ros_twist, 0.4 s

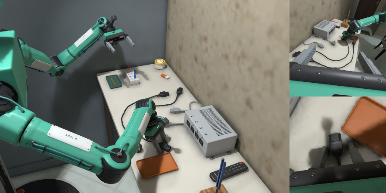R 671 -172 16, 28 -32 -90, -76 -66 0, 54. L 631 317 292, 27 -92 -29, -96 -28 0, 110. Camera 303 -1027 975, 26 77 -59, 95 -32 -1

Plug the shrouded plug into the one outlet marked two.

right_twist: {linear: {x: 0.001, y: 0.000, z: -0.001}, angular: {x: 0.00, y: 0.00, z: 0.00}}
right_gripper: {position: 0.019}
left_twist: {linear: {x: 0.000, y: 0.000, z: 0.000}, angular: {x: 0.00, y: 0.00, z: 0.00}}
left_gripper: {position: 0.110}
